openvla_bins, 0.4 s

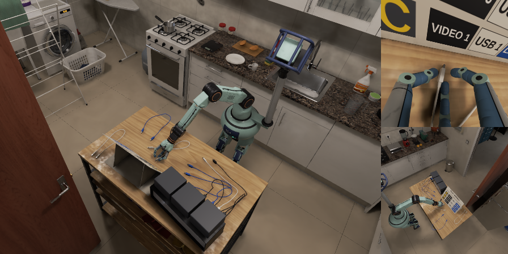R -229 214 1928, -60 75 27, -54 -63 56, 26, tips 0 -23 147, 19 11 147, -14 9 144. Base. Camera 1574, 6 -69 -72

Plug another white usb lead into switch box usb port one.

128 130 129 128 128 128 20 128 133 128 123 126 128 140 122 126 128 128 128
